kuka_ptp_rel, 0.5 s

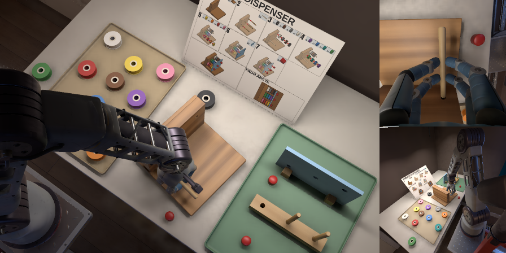R joints 42 20 130 0 30 149, 611 -272 72, 1 -1 -100, -98 18 -1, 7, tips 18 -11 146, 18 12 146, -18 12 146, -18 -12 146. Torso joints 342. Base. Camera 413 -458 1124, 30 22 -93, 56 -83 -1

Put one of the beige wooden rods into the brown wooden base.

PTP_REL {A1 -3.32, A2 -1.12, A3 2.09, A4 -0.07, A5 -0.98, A6 3.38}
GRIP(0.0)
